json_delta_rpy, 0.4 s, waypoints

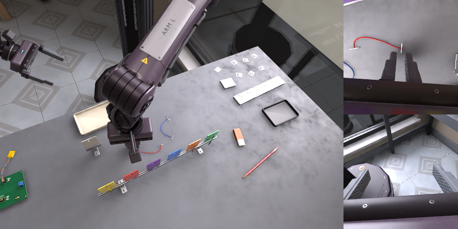R 410 -52 807, -30 80 -52, 93 36 1, 110. L 556 349 822, -1 -1 -100, 54 -84 0, 14. Camera 749 499 1410, -50 -12 -86, -38 92 9

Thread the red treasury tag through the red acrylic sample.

{"right": {"position": {"x": 0.1, "y": -0.1, "z": -0.4}}, "left": {"position": {"x": -2.2, "y": -2.4, "z": -9.4}, "rotation": {"roll": 0.1, "pitch": 0.0, "yaw": 0.0}}}
